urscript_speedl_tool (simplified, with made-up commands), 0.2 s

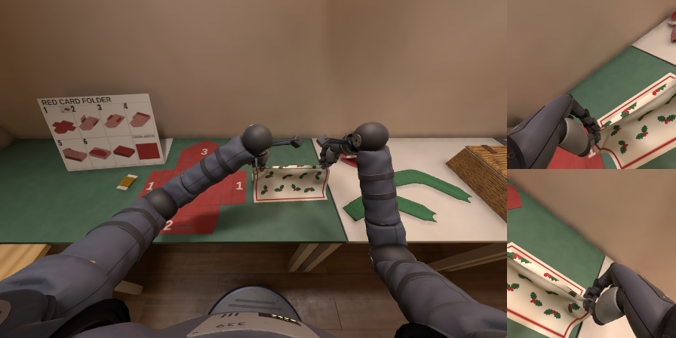R 255 454 424, -4 100 -4, -3 3 100, 0, tips 15 34 122, 21 45 124, 6 44 124, -12 46 122, -28 49 109. L 29 453 415, 4 100 -3, 3 -3 -100, 0, tips 15 -31 123, 21 -45 124, 7 -44 124, -12 -47 122, -28 -49 109. Base. Camera 580, 0 75 66, 100 0 0

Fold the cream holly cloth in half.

right: speedl(in_tool([0.041, -0.026, -0.164, 0.22, -0.03, 0.06]), a=5)
right: rq_move(255)
right: set_thumb([0.000, 0.000, 0.000])
right: set_index([0.000, 0.000, 0.000])
right: set_middle([0.000, 0.000, 0.000])
right: set_ring([0.000, 0.000, 0.000])
right: set_little([0.000, 0.000, 0.000])
left: speedl(in_tool([-0.021, 0.006, -0.166, -0.22, -0.01, 0.08]), a=5)
left: rq_move(255)
left: set_thumb([0.000, 0.000, 0.000])
left: set_index([0.000, 0.000, 0.000])
left: set_middle([0.000, 0.000, 0.000])
left: set_ring([0.000, 0.000, 0.000])
left: set_little([0.000, 0.000, 0.000])
set_base([0.000, 0.000, 0.00])
